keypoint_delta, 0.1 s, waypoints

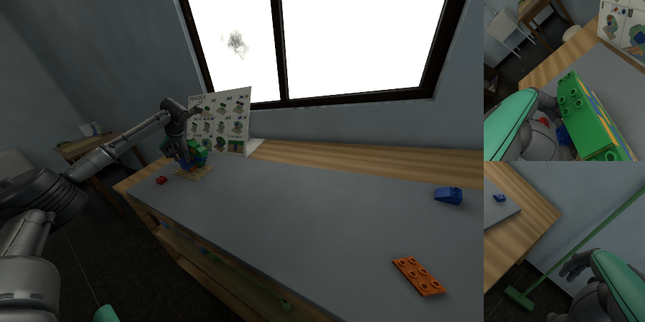R 483 125 -135, 0 100 0, 47 0 88, 54, tips 15 12 124, 24 81 126, 7 81 125, -10 40 66, -21 39 59. L -296 262 552, 0 100 0, 83 0 -56, 26, tips 15 -25 124, 23 -65 126, 6 -66 125, -10 -43 56, -22 -41 51. Base. Head 35 12. Camera 345, -11 50 86, 97 22 0

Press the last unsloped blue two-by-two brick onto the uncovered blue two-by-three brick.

R500500502497499497502499505t500500500i500500499m500500500r500500499l500500499 L499509502488501506512501490t502475493i498514496m500511496r500500500l500500500 B500500500 E498501
